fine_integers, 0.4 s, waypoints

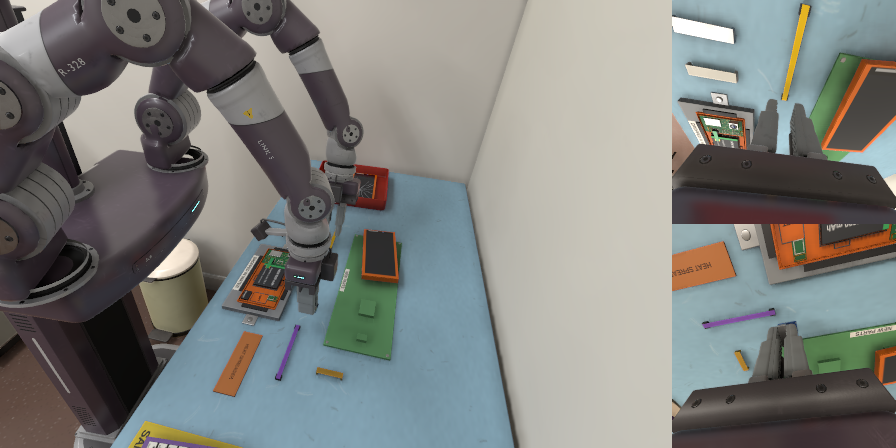R 419 -76 59, 2 0 -100, 9 100 0, 9. L 427 166 54, -2 -25 -97, 100 -8 0, 19. Base. Camera 494 -506 540, -7 82 -57, 99 13 7
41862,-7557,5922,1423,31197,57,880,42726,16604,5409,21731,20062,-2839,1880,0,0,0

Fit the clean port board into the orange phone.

33108,-5003,4841,1228,31305,123,0,42762,16603,3119,21670,20024,-2868,1880,-17,-16,0
